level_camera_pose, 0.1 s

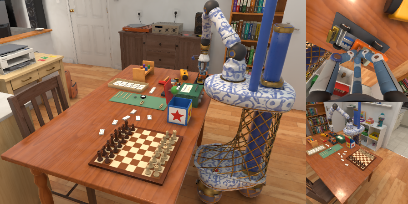R 400 662 1809, -2 100 -6, 35 6 93, 0, tips 0 -8 147, 6 5 146, -6 5 146. Base. Camera 760, 0 46 89, 100 0 0
R600666702498600494535506593000t500500500i500500500m500500500 B500500500

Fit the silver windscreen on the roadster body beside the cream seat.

R600666702498600494535506593003t500514492i485490489m515488489
